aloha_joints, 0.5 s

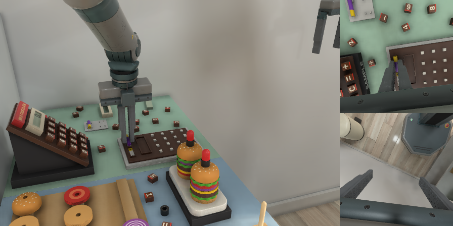R joints 96 -23 144 144 -47 -57 -131, 317 -307 198, 0 0 -100, 0 100 0, 128. L joints 41 72 -88 105 -124 47 28, 413 473 37, 9 -3 -100, -31 -95 0, 9. Torso joints 945. Base. Camera -257 807 460, 74 -52 -43, -58 -81 0
[0.722, 1.249, -1.544, 1.825, -2.167, 0.823, 0.482, 0.07, 1.682, -0.408, 2.514, 2.508, -0.828, -0.997, -2.278, 1.00, 0.945, 0.000, 0.000, 0.000]

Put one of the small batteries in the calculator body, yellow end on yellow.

[0.784, 1.212, -1.582, 1.788, -2.081, 0.917, 0.436, 0.00, 1.682, -0.408, 2.515, 2.509, -0.827, -0.998, -2.279, 1.00, 0.945, 0.000, 0.000, 0.000]
